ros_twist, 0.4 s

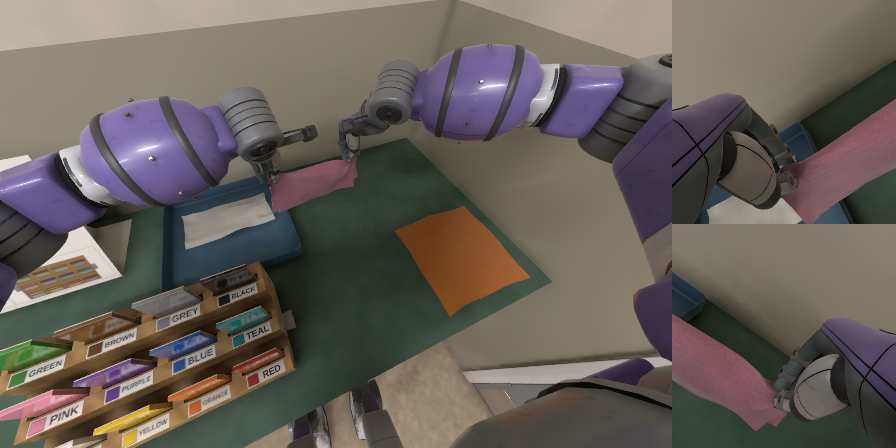R 574 -171 175, 0 0 -100, 99 17 0, 0, tips 15 49 122, 20 62 125, 4 63 124, -13 58 121. L 552 20 176, 1 0 -100, -99 -16 -1, 0, tips 17 -43 122, 22 -57 125, 4 -57 124, -12 -53 122. Base. Head -15 55. Camera 140 -19 541, 56 -15 -82, -26 -97 0

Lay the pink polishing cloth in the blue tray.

right_twist: {linear: {x: -0.041, y: 0.141, z: 0.004}, angular: {x: 0.00, y: 0.00, z: 0.00}}
right_gripper: {position: 0.000}
right_thumb: {thumb_x: 0.000, thumb_y: 0.000, thumb_z: 0.000}
right_index: {index_x: 0.000, index_y: 0.000, index_z: 0.000}
right_middle: {middle_x: 0.000, middle_y: 0.000, middle_z: 0.000}
right_ring: {ring_x: 0.000, ring_y: 0.000, ring_z: 0.000}
left_twist: {linear: {x: -0.044, y: 0.143, z: 0.002}, angular: {x: 0.00, y: 0.00, z: 0.00}}
left_gripper: {position: 0.000}
left_thumb: {thumb_x: 0.000, thumb_y: 0.000, thumb_z: 0.000}
left_index: {index_x: 0.000, index_y: 0.000, index_z: 0.000}
left_middle: {middle_x: 0.000, middle_y: 0.000, middle_z: 0.000}
left_ring: {ring_x: 0.000, ring_y: 0.000, ring_z: 0.000}
cmd_vel: {linear: {x: 0.000, y: 0.000}, angular: {z: 0.000}}
head: {pan: 0.00, tilt: 0.00}
